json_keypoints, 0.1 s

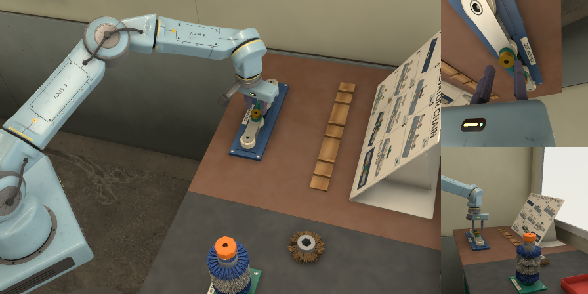R 715 36 87, 0 0 -100, -46 89 0, 34. Base. Camera 245 -832 1056, 26 61 -75, 87 -49 -10
{"arm": {"points": [714.7, 36.4, 206.9, 727.7, 12.1, 87.0, 702.7, 60.5, 86.8]}, "base": [0.0, 0.0, 0.000]}

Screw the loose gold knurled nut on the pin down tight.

{"arm": {"points": [710.0, 32.8, 208.9, 731.5, 15.4, 89.0, 689.5, 50.2, 88.8]}}
